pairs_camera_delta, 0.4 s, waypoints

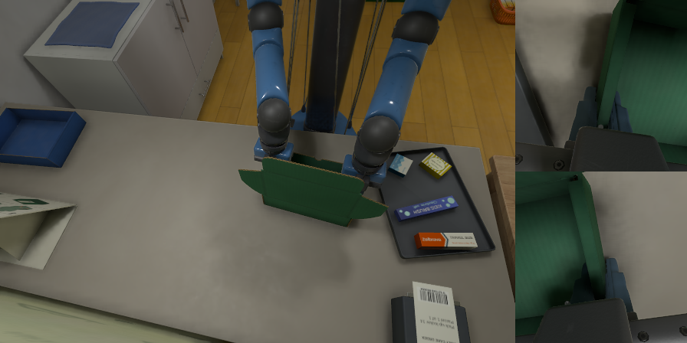R 47 7 782, 5 59 80, -95 -23 23, 13. L 260 57 731, 5 60 80, -94 -23 23, 13. Base. Camera 719, -9 -48 -87

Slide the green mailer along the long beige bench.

R: position x=+0 y=+0 z=+0 grip=+11 | L: position x=+0 y=+1 z=+1 grip=+11 | base forward=+0 left=+0 turn_left=+0.0
